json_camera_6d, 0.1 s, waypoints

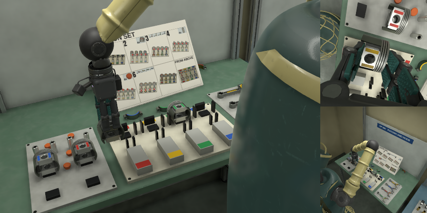R -151 37 935, 5 85 52, -37 -47 80, 45. Base. Camera 675, -5 -85 -52
{"arm": {"position": [-0.151, 0.037, 0.935], "rotation": [-0.927, 0.232, -0.293, -0.371, -0.470, 0.801], "gripper": 0.045}, "base": [0.000, 0.000, 0.000]}

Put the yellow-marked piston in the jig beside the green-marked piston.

{"arm": {"position": [-0.121, 0.016, 0.975], "rotation": [-0.927, 0.236, -0.290, -0.370, -0.473, 0.799], "gripper": 0.035}, "base": [0.000, 0.000, -0.001]}
